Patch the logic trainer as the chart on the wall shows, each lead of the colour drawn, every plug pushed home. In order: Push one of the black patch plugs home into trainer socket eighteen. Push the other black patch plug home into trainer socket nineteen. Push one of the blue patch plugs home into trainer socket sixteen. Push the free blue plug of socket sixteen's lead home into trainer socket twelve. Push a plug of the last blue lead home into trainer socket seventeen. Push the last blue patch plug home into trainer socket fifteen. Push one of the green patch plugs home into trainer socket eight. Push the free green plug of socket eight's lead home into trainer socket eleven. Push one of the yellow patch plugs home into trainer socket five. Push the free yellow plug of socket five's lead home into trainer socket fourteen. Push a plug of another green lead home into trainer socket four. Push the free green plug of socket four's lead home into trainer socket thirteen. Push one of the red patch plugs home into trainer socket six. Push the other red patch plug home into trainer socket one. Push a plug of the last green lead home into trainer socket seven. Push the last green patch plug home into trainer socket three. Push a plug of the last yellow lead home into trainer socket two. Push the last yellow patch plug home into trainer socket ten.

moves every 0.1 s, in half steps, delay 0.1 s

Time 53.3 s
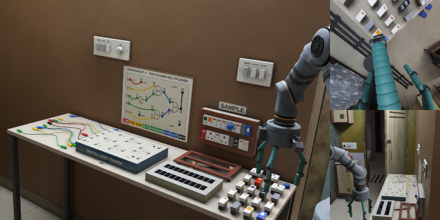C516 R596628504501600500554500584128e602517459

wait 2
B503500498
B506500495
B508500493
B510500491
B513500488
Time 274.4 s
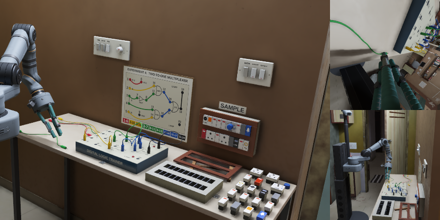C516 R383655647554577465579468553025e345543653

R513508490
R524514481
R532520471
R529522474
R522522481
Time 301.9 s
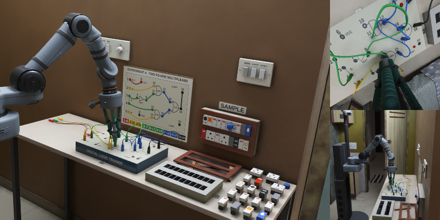C516 R454646627516599494594483470022e415526609

hold
hold
hold
hold
hold
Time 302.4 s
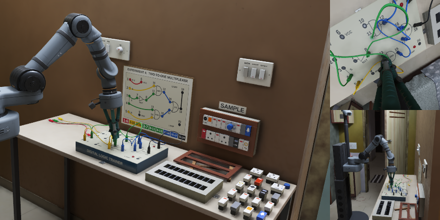C516 R454646627516599494594483470006e415526609

hold
hold
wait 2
R498502499
hold
R500504500
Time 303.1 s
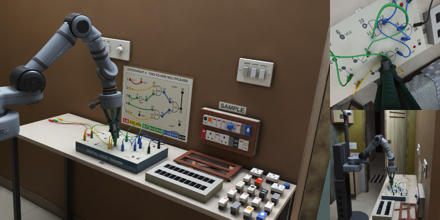C516 R454646627516598494594483470005e415526609

R500512500
R500520500
R498530499
R498536499
R500536500
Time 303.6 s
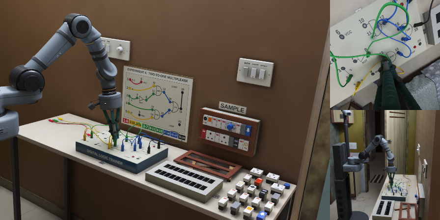C516 R454648627517598495594482470005e416527610

R498542499
R501544498
R501542498
hold
hold
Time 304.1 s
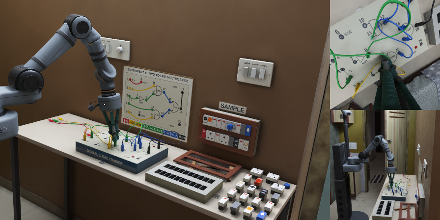C516 R454648627518598495594481470006e416528610

hold
R501524498
R500510500498500503516
R500506500
R500502500
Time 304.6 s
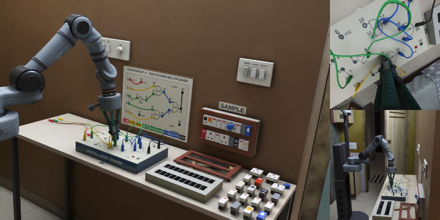C516 R454648627517598494594482470006e416527610

hold
hold
hold
R500500500
R497492500
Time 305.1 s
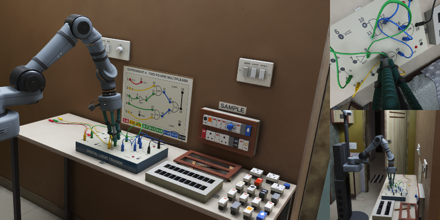C516 R453648627517598494594482470021e416527610

R493482502
R489468504500500500503
R485456506500500500503
R487440508
R485426514497496500500
